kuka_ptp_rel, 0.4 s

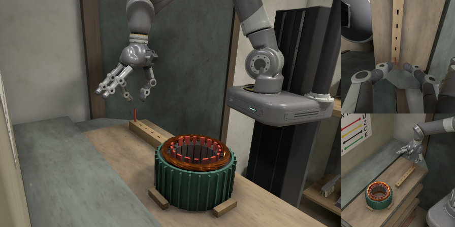R joints 57 21 54 114 -35 60 -25, 537 -79 157, 8 3 -100, 96 27 8, 25, tips 0 -25 176, 30 125 157, 0 23 178, -30 124 157. Torso joints 735. Camera 713 689 363, -35 -88 -33, -93 36 3

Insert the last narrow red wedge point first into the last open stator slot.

PTP_REL {A1 -0.70, A2 2.67, A3 -2.38, A4 0.40, A5 -1.36, A6 -2.71, A7 1.87}
